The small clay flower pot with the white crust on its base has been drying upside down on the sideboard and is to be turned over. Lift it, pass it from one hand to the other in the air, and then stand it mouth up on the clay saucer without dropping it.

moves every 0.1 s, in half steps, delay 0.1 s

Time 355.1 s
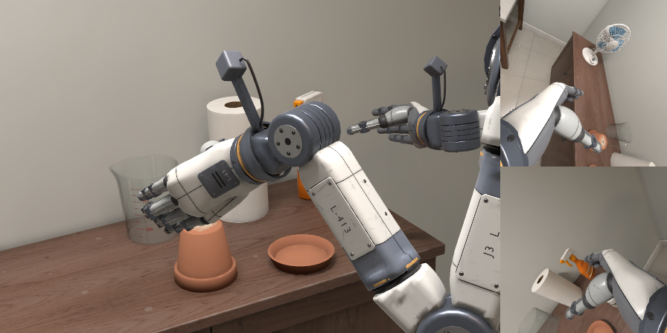C523 R543620596415525546549510586096t515488623i521606624m504606625r487607622l472604602e637600553 L473595491476532591583457537096t515512623i521394624m504394625r487393622l472396602e544619428

hold
R496500504500498500500 L499508518499502501500
R490498507499496501500 L498518545494506503500
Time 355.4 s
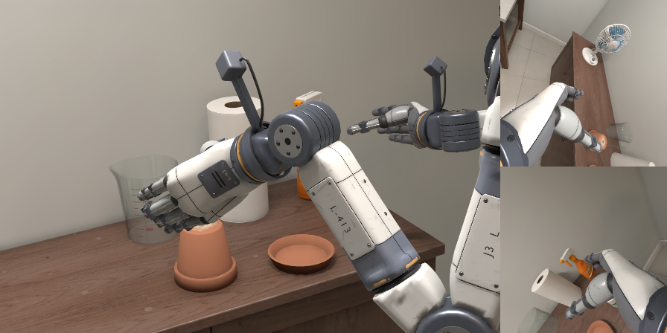C523 R543620596415525546549510586096t515488623i521606624m504606625r487607622l472604602e637600553 L473595491476533591583457537096t515512623i521394624m504394625r487393622l472396602e544619428

R485498510497496503500 L496528569490512507500
R483498511496494504500 L494534586485516510500e479496527
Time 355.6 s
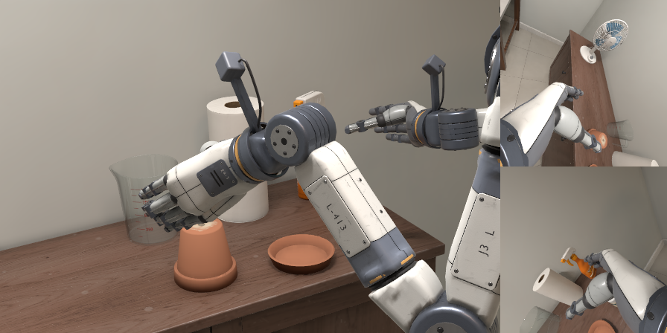C523 R541619597414524544548511587096t515488623i521606624m504606625r487607622l472604602e637600554 L473598497478535591584460535096t515512623i521394624m504394625r487393622l472396602e544619431

R483500511494492503500 L494538595482520513500e459488516
R486500511494492503500 L494538595479524516500e455486520
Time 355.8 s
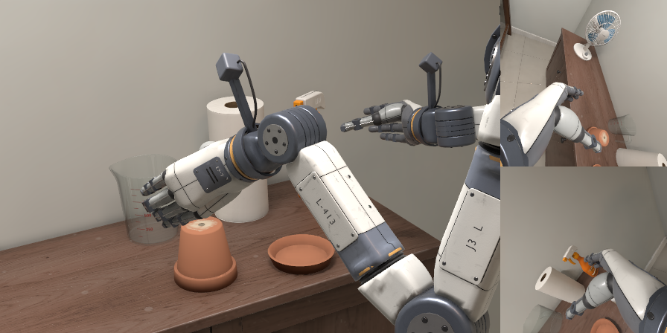C523 R539619598412523542545514588096t515488623i521606624m504606625r487607622l472604602e636599556 L472602507483540590588465532096t515512623i521394624m504394625r487393622l472396602e542619434

R486498511496490504500 L494538595476524516500e448480524
R485498513496490504500 L495534593477524514500e446474529
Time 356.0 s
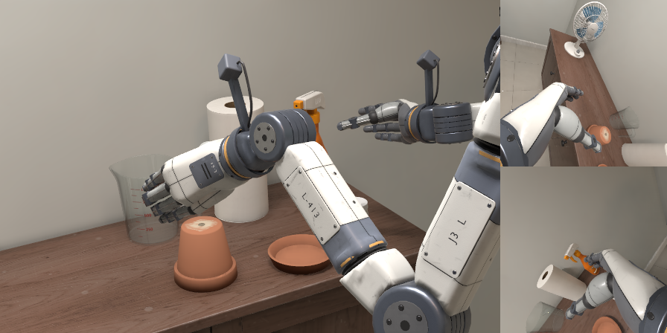C523 R538619599411523539543515589096t515488623i521606624m504606625r487607622l472604602e636599558 L472605515487545589592471527096t515512623i521394624m504394625r487393622l472396602e537617436

R483498511494492503500 L495534591477524514500e442468530
R485500510494492503500 L495534591477526514500e435458529
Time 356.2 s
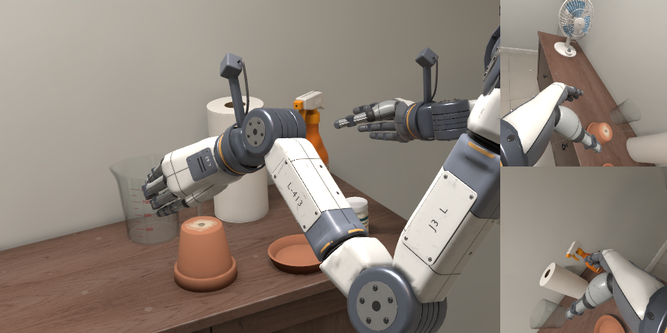C523 R536619601409522535539518590096t515488623i521606624m504606625r487607622l472604602e636597560 L472611528494553584596480519096t515512623i521394624m504394625r487393622l472396602e531614439

R486500511496492504500 L492536591477524514500e442456541
R486500511496492504500 L492538593477524514500e461462563
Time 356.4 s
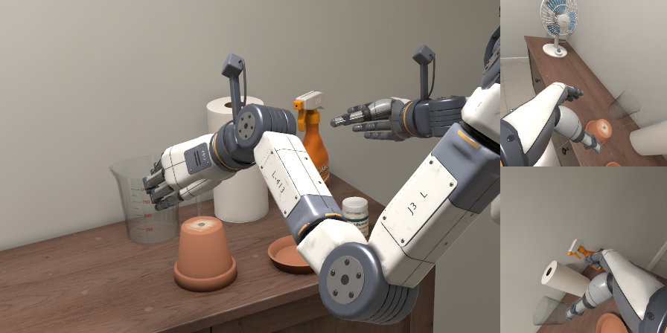C523 R534619602408522531536521591096t515488623i521606624m504606625r487607622l472604602e635596562 L471615537499560580599487511096t515512623i521394624m504394625r487393622l472396602e524610442

R486498511496492504500 L495536596480522514500e478466577
R487498510497492503500 L495536593482520513500
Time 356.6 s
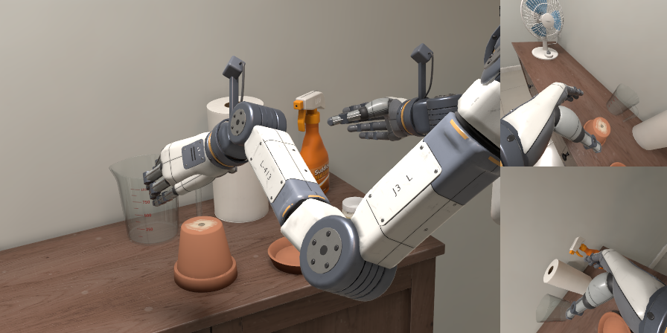C523 R532618603406520528532523592096t515488623i521606624m504606625r487607622l472604602e635595563 L470620548503567574600493503096t515512623i521394624m504394625r487393622l472396602e519606449

R487500510497494503500 L498532582485516510500e488460572
R485498510497496503500 L499526569490512507500e485456561
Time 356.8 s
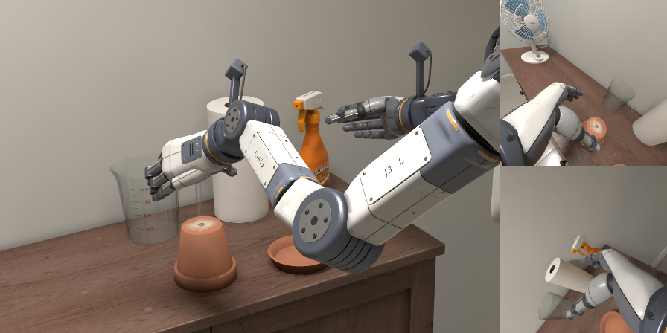C523 R531618604405520525530524592096t515488623i521606624m504606625r487607622l472604602e634594564 L470624557505572569600497496096t515512623i521394624m504394625r487393622l472396602e518602458

R489498509497496500500 L498516545494506506500e489466540
L499506518
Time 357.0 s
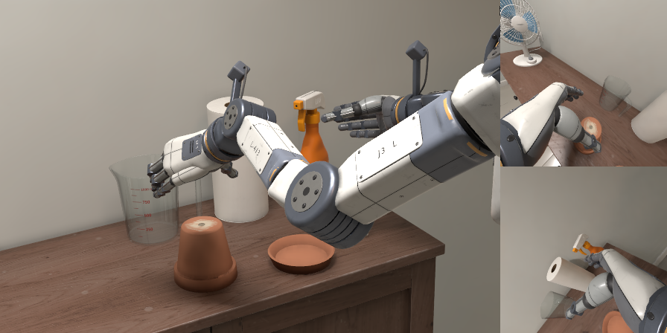C523 R529618605405519524528525593096t515488623i521606624m504606625r487607622l472604602e633594566 L470626564505574567600500492096t515512623i521394624m504394625r487393622l472396602e516597465

R500500500500500500500 L500500503
L499500499
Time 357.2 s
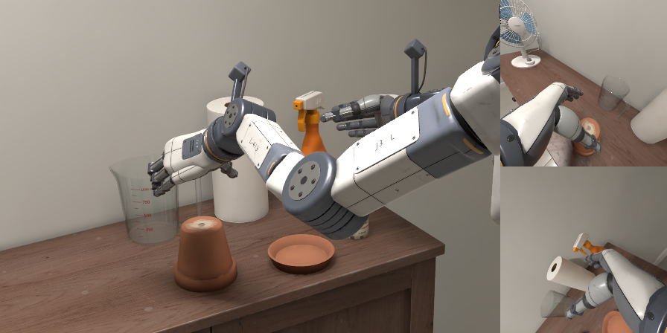C523 R529618605405520523527526593096t515488623i521606624m504606625r487607622l472604602e633593567 L470627565505575566600501492096t515512623i521394624m504394625r487393622l472396602e515595467

hold
R500506500 L500506500
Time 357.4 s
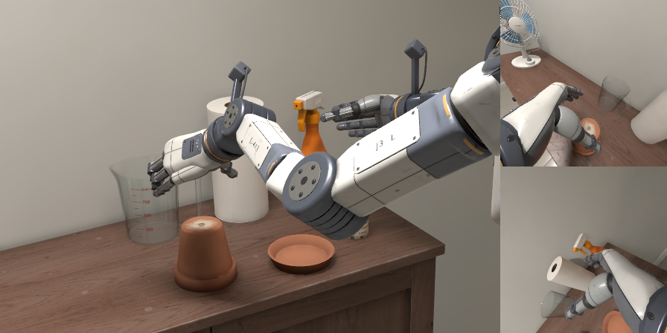C523 R529618605405519523528526593096t515488623i521606624m504606625r487607622l472604602e633594567 L469627565505575566600500492096t515512623i521394624m504394625r487393622l472396602e515595467

R501520499e500518500 L500520500e500518500
R500536500e500536500 L500536500e500536500
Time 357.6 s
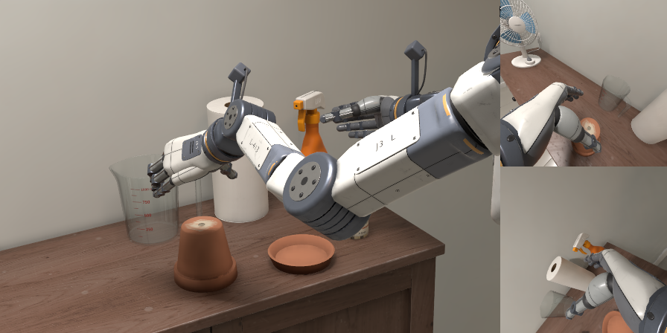C523 R529619605405519523528525593096t515488623i521606624m504606625r487607622l472604602e633594566 L469628565505574567600500492096t515512623i521394624m504394625r487393622l472396602e515595467

R500546500e499544499 L500546500e500544500
R500548500e500546497 L500548500e501544501
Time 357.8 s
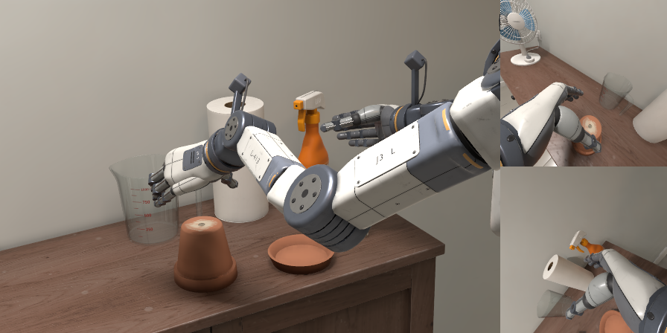C523 R529624605405519523528526593096t515488623i521606624m504606625r487607622l472604602e633598566 L469633565505574567600500492096t515512623i521394624m504394625r487393622l472396602e515599467

R500544500e499544499 L500544500e501542501
R500532500e500536503 L500532500e497538500
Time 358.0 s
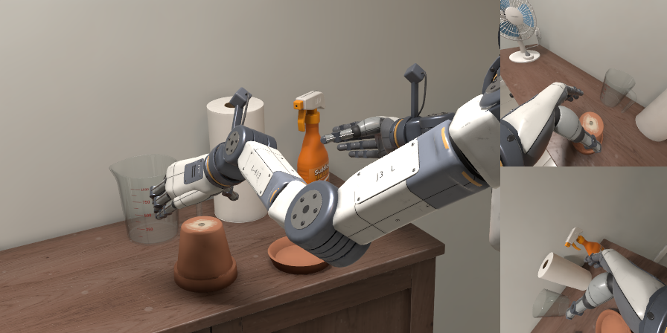C523 R529629605405519523528526593096t515488623i521606624m504606625r487607622l472604602e633603566 L469638565505575566600500492096t515512623i521394624m504394625r487393622l472396602e516604467

R500516500e501522504 L500516500e496524499
hold
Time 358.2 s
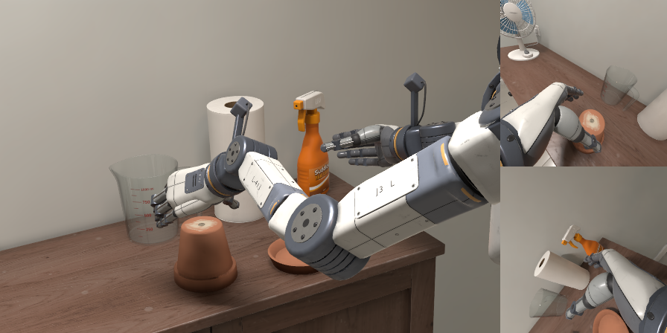C523 R529632605405519523528526593096t515488623i521606624m504606625r487607622l472604602e633607566 L469641565505574567600500492096t515512623i521394624m504394625r487393622l472396602e516608467

hold
hold
